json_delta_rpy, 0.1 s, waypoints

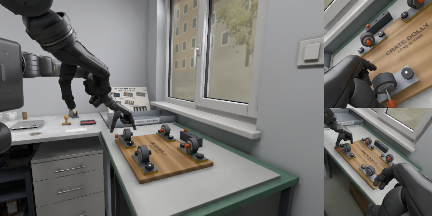R 427 -134 285, -20 24 -95, 65 76 6, 37, tips 15 21 124, 24 72 125, 6 73 125, -10 40 66, -22 39 59. L 426 283 103, 0 0 -100, -90 -43 0, 69, tips 15 11 123, 15 -102 125, 7 -44 74, -10 -40 66, -21 -39 59. Base. Camera 602 -524 335, 1 99 -15, 100 0 2

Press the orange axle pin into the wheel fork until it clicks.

{"right": {"position": {"x": 0.1, "y": 0.0, "z": -0.3}, "rotation": {"roll": -0.4, "pitch": -0.3, "yaw": -0.3}, "thumb": {"thumb_x": -0.4, "thumb_y": 0.0, "thumb_z": -0.3}, "index": {"index_x": 1.2, "index_y": -1.0, "index_z": -0.3}, "middle": {"middle_x": 0.1, "middle_y": -0.7, "middle_z": 0.0}, "ring": {"ring_x": 0.0, "ring_y": 0.1, "ring_z": 0.1}, "little": {"little_x": 0.2, "little_y": 0.0, "little_z": -0.4}}, "left": {"position": {"x": 0.2, "y": -0.2, "z": -15.4}, "rotation": {"roll": 0.0, "pitch": 0.0, "yaw": -0.1}, "grip": 0.71, "thumb": {"thumb_x": 0.1, "thumb_y": -0.8, "thumb_z": 0.3}, "index": {"index_x": 0.0, "index_y": -1.6, "index_z": -0.5}, "middle": {"middle_x": 0.0, "middle_y": 0.0, "middle_z": -0.4}, "ring": {"ring_x": 0.0, "ring_y": 0.1, "ring_z": 0.0}, "little": {"little_x": 0.2, "little_y": 0.0, "little_z": 0.1}}, "base": {"forward": 0.9, "left": -0.1, "turn_left": 0.0}}
